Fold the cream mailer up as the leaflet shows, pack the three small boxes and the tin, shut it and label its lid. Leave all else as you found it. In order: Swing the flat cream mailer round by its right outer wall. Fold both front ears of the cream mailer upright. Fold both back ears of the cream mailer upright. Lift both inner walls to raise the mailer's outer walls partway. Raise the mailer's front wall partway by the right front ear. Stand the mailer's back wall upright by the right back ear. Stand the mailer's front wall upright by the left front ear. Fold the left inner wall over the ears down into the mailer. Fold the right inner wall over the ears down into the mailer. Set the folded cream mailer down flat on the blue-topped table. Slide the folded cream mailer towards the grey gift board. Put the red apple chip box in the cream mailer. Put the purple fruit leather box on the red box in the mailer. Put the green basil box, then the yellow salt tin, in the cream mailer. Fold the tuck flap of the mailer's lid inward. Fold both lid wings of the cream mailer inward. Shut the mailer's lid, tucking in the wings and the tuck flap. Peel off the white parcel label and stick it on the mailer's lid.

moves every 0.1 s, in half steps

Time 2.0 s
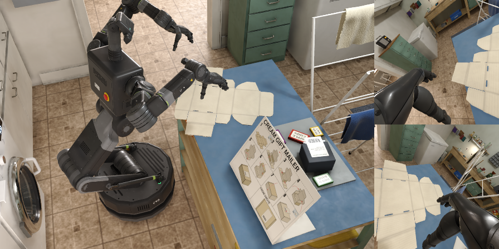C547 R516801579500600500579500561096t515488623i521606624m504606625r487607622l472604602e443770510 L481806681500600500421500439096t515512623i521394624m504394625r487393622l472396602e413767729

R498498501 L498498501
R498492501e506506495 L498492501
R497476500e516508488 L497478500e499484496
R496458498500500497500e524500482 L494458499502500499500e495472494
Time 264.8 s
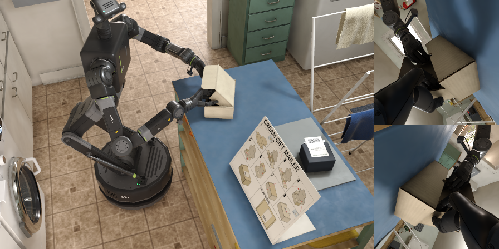C547 R522830593599510492508500600000t515542622i520557625m504555624r488554621l472554609e410839531 L528828638598511482519500598020t515471624i521436626m504436625r488435621l472433609e445840733

L456502509
Rt504511496i500492497r500500501 L446502511
L442502517
L450502533
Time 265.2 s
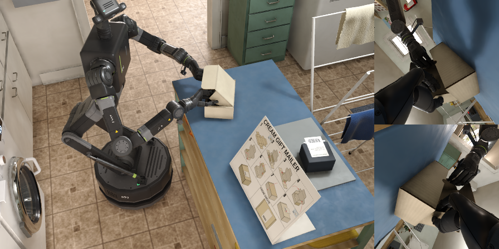C547 R522830593599510492508500600000t515543622i521557625m504555624r488554621l472554609e410839531 L518829641598511481519500598020t515471624i521436626m504436625r488435621l472433609e437843736

Rr500498499 L465498550
L486496567
L502490574498496504500t500503500i500497500m500497500r500497500l500497500
L509474564492480519500t500508500i500492500m500491500r500492500l500492500
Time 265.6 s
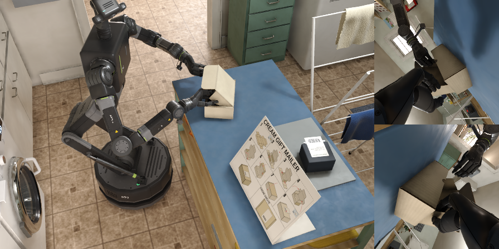C547 R522830593599510492508500600000t515543622i521557625m504555624r487554621l472554609e410839531 L514828653598511482518500598020t515471624i521435626m504435625r488435621l472433609e430838749

L511452544484462535500t500514500i500487500m500486500r500489500l500488500
L512438526479450549500t500517500i500483500m500484500r500487501l501487500
Rt505511496r500500501 L513428517476444554500t500518500i500482500m500483500r500485501l500483499
L515420506474442558500t500518500i500482500m500482500r500483501l500483497
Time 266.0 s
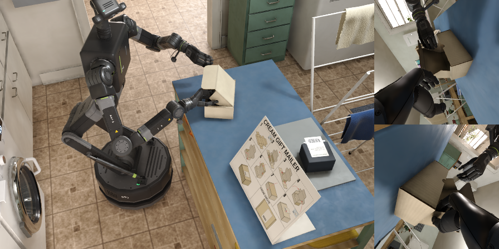C547 R522830593599510492508500600000t515543622i521557625m504555624r487554621l472554609e410839531 L516818661591540509485514598056t515488624i521417626m504418625r488420622l473416609e438843737

L516416495474440558500t500515500i500486500m500485500r500483499l499486497e637468350
Rt504511496i500491497r500498499 L518414484474440558500m500491500
L518414474474440561500e631392369
L517424467477442558500e611366412
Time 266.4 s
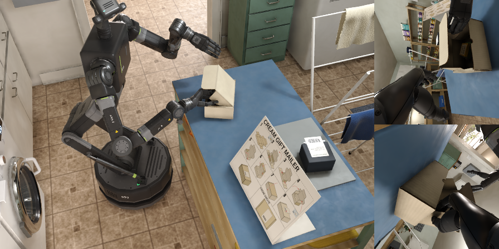C547 R522830593599510492508500600000t516543623i521556625m504555624r487553622l472554609e410839531 L519803660558576529441515579085t515503624i521403626m504403625r488403621l472404607e464831708

L517438459479446554500e590346466
L518454451477446553500e570330502
L522466443474442555500e549330498
L522476433473440556500l500498499e529356465
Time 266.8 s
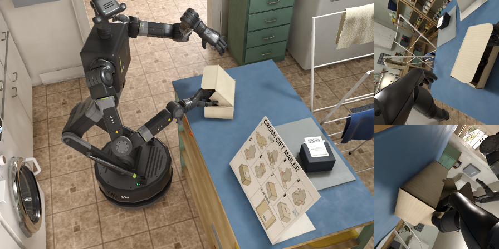C547 R522830593599510492508500600000t516542623i521556625m504555624r487553622l472554609e410839531 L521794650511595530413494548085t515504624i521403626m504403625r488403621l472404607e479798704

L520482424473442556500e514386439
L517492414476448551500e504406426
L514502406479460539500e496424425
L508512405485472527500e490442422
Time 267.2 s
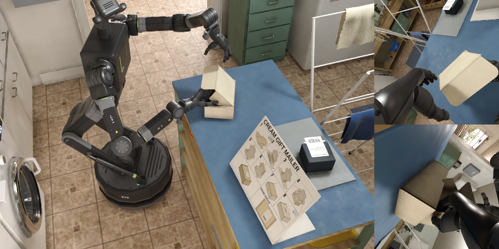C547 R522830593599510492508500600000t516542623i521556625m504555624r487553622l472554609e410839531 L523793632468594511408466517085t515504624i521403626m504403625r488403621l473404607e480777689

Rm500499500 L501518413493484513500e484460434
L497516434495494504500e489472450
L498508468497498500500
hold
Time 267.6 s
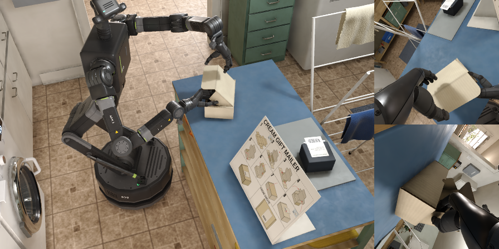C547 R522830593599510492508500600000t516542623i521556625m504556625r487554622l472554609e410839532 L523795618461592506409460512085t515504624i521403626m504403625r488403621l473404607e478770679

hold
R500498503
hold
hold
hold
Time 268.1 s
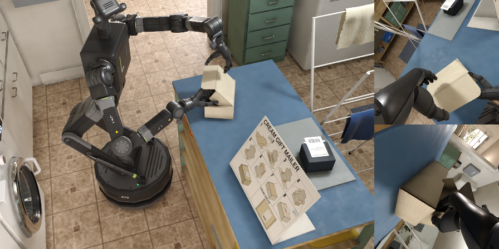C547 R522830593599510492508500600000t516542623i521556625m504556625r487554622l472554609e410839532 L523796618461592505409461512085t515504624i521403626m504403625r488403621l473404607e478771679

Rt503512495i499491496r501500500
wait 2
Rt504520490i499486494m500496498r500498500 L490540503500500493500t500499500i500499500r500501500l499500500e507524535
Rt505529484i499481491m500493497r500497499 L481578505499500488500t500493501i500502500m500502500e514546555
L482580506498500491500t500498500i500501500e511548547
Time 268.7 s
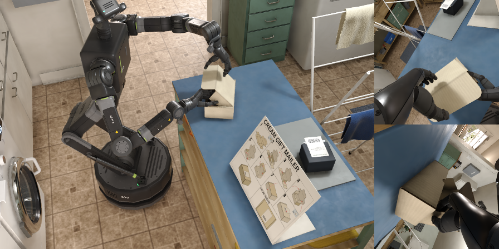C547 R522830593599510492508500600000t516544622i520556624m504555625r488554622l472554609e410839531 L522804618465594505407465512084t515502625i521403626m504403625r488404621l472405607e479775685

Rt504522489i500485494m500495498 L492546503t500496501m500501500r500501500
Rt502507497i504494498m500499499r500499500 L496522501499500496500t501491501i500504501m500503500l500498499
Rt501499500i504500500m501501500r500501500l500501500 L496512501498500494500t501500500i500499500m500501500
Rt500498500i502501500m501502500r500502500l500502500 L494508502499500496500t500495500i500502500m500502500
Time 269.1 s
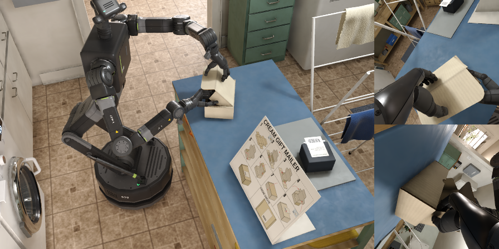C547 R522830593599511492508500600000t516543622i520557625m504556625r488554622l472554609e410839531 L521811618469595504406469512074t515495626i521406626m504406625r488404621l473406607e480779688

Rt500498500i501502500m500502500r500503500l500503500 Lt500491500i500505500m500503500
R500496500t500498500i500502500m500503500r500503500l500503500 L497502502500500500500t500505499i500500499m500499500
R498496497t499493501i500506500m500506500r500507500l500507500 Li500499499m500499500
Rt499485501i500510500m500510500r500511500l500509500 Lt500511499m500498500
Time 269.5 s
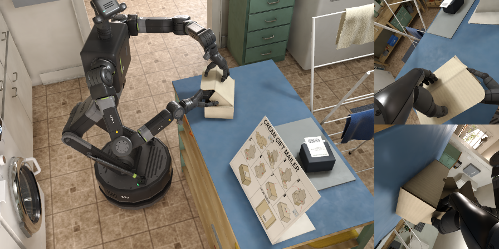C547 R522830592599510492508500600006t516539623i521560625m504559625r488558622l472559609e410839531 L521812618470595504406470512076t515497625i521406625m504406625r488404621l473406607e480780689

Ri500508501r500511500l499512500 L497498502t500505499
R492498503t499491501m500506501l500509500 Lt500501500
R485498504
R471498505 Li501500500
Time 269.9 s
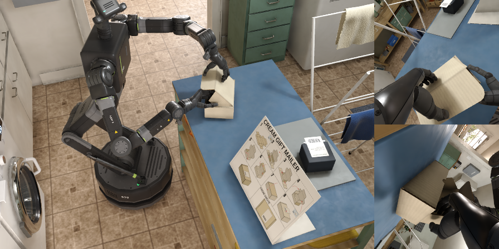C547 R521830592599511492508500600027t515526624i521568626m504568625r488569622l472570609e408839531 L521811618470595504406470512082t515502624i521405625m504405625r488404621l473406607e480780689

R458500504
R448502505
R443502498
R448500482
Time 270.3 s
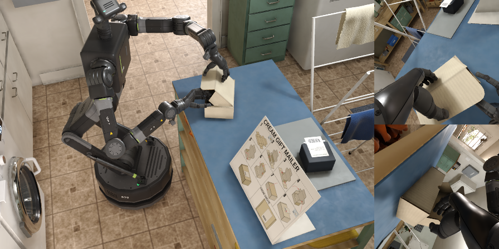C547 R513831593599510492508500600028t515526624i521568626m504568626r488569622l472571609e400841530 L521811618470595504406469512082t515501625i522405625m504404625r488404621l473406607e480780689

R458498464
R471494442t500499500 Li500501501m500501501
R483492432 Li499501501
R493492452
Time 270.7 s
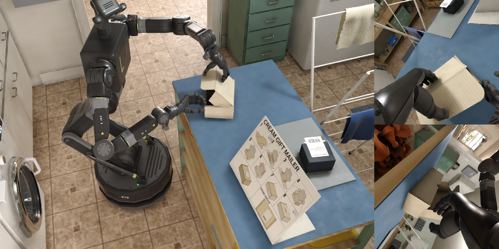C547 R504830582599510492508500600028t515525624i521568626m504568626r488569622l472571609e391830519 L521811618470595504406470512082t515501625i521405626m504404626r488404621l473406607e480780689

hold
hold
R500498503 Lm500502500
hold
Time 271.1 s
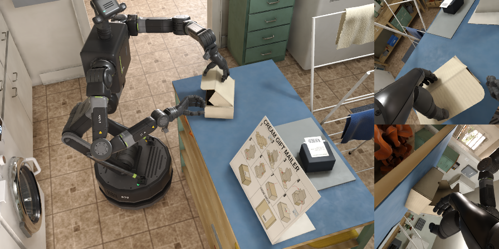C547 R504830579599510492508500600028t515525624i521568626m504568626r488569622l472571609e390827517 L521811618470595504406470512081t515501625i521405626m504405626r488404621l473405607e480780689

hold
hold
R498498504 Lm500501500
Li500501499m500502499
R498498504
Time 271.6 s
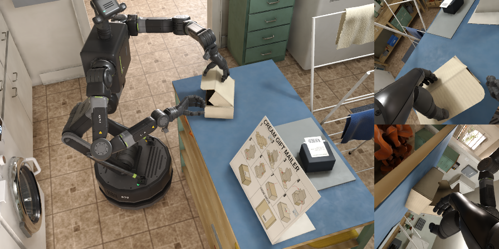C547 R504830579599510492508500600028t515525624i521568626m504568626r488569622l472571609e390827517 L521811618470595504406470512081t515501625i521406625m504406625r488404621l473405607e480780689

R498498504
L497498502
hold
Li500500501m500500501
R497496500502498506500t500497500i500503500m500503500r500503500l500503500 L497500502499498498500
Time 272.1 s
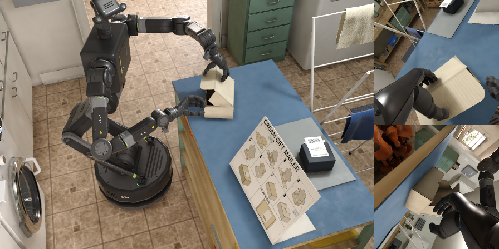C547 R504830579599510492508500600028t515525624i521568626m504568626r488569622l472571609e390828518 L520812618470595504406469512081t515501625i521405625m504406625r488404621l473405607e480780689

R499492488507494525500t500491500i500509500m500509500r500509500l500509500e519438465 L492502503501498494500
R499488476513492546500t500486500i500514500m500514500r500514500l501513500e529390445 L486506505500496493500
R498488468514492555500t500483500i500517500m500517500r500516500l501514500 L488504504500498493500
R500490470513494553500t500487500i500513500m500513500r500513499e523426475
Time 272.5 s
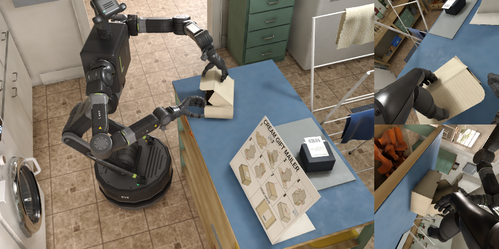C547 R504830575593536498504494600054t515512624i521582626m504582626r488582622l473584609e395810509 L519812618474597503404474510081t515501625i521405626m504405626r488404621l473405607e480781691

R501488474515492552500e524474495 L497500502500500500500m499502500
R504488479518490559500e543506510
R511490484521488570500r500501500l500501500e567516519 L497498502i501501500
R520490497521488577500e596518532
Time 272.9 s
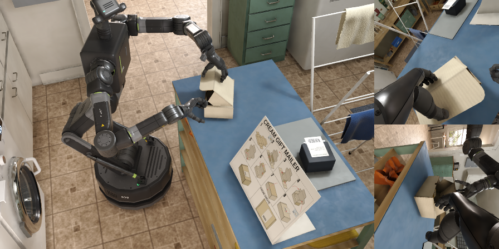C547 R505830570570571510503483599069t515505624i521589626m504589626r488590621l473588609e404808510 L519813618475597503404474510081t515501625i521405626m503405625r488404621l473405607e480781691

R527496512521488577500l500501500e613514545
R529504525519488571500l500503499e614508553
R528512534517488565500 Li500501499m500501499
R522518536512492551500
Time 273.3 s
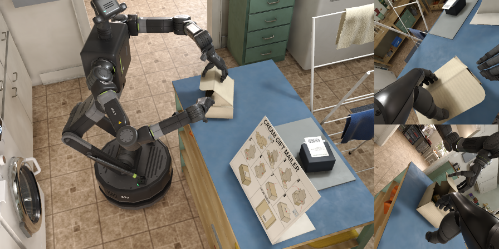C547 R509831575525593528506470595070t515505624i521589626m504589626r488590621l473591608e427810520 L519813618474597503404474510080t515501625i522406625m503406625r488404621l473405607e480781691

R517524532508494537500 L497498502499500498500t500498500i499500500m501501500r500502500l499500500
R507524522505498519500 L491504502497500487500t500496501i499502501r500507500l500504502
R501522512 L487512503496500472500t500499500r500503500l500501500
R498512504 L485516504497500467500t500497500i500504500m500502500r500505500l500503501
